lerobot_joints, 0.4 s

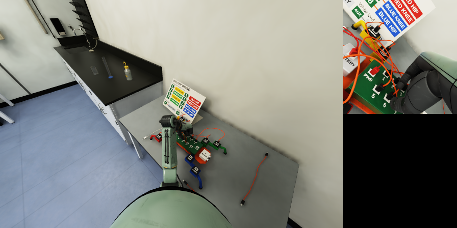R joints -2 18 112 -35 -106 26, 592 -94 123, -15 -14 -98, 70 -71 0, 10, tips 20 35 149, 21 77 150, 7 52 90, -13 49 79. Torso joints 623. Base. Head 0 44. Camera 112 0 807, 72 0 -69, 0 -100 0
{"j1.pos": -1.6, "j2.pos": 17.7, "j3.pos": 112.3, "j4.pos": -35.0, "j5.pos": -106.2, "j6.pos": 25.5, "grip.pos": 9, "thumb_x.pos": 19.6, "thumb_y.pos": 35.3, "thumb_z.pos": 148.6, "index_x.pos": 20.5, "index_y.pos": 76.8, "index_z.pos": 150.3, "middle_x.pos": 7.5, "middle_y.pos": 52.1, "middle_z.pos": 89.7, "ring_x.pos": -13.3, "ring_y.pos": 48.5, "ring_z.pos": 79.2, "t1.pos": 622.6, "forward.pos": 0.0, "left.pos": 0.0, "turn_left.pos": 0.0, "pan.pos": 0.0, "tilt.pos": 44.0}

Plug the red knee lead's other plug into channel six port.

{"j1.pos": -1.6, "j2.pos": 16.8, "j3.pos": 111.5, "j4.pos": -34.7, "j5.pos": -104.6, "j6.pos": 26.6, "grip.pos": 9, "thumb_x.pos": 19.5, "thumb_y.pos": 35.4, "thumb_z.pos": 148.6, "index_x.pos": 20.4, "index_y.pos": 77.1, "index_z.pos": 150.3, "middle_x.pos": 7.4, "middle_y.pos": 52.1, "middle_z.pos": 89.7, "ring_x.pos": -13.3, "ring_y.pos": 48.5, "ring_z.pos": 78.6, "t1.pos": 622.6, "forward.pos": 0.0, "left.pos": 0.0, "turn_left.pos": 0.0, "pan.pos": 0.0, "tilt.pos": 44.0}
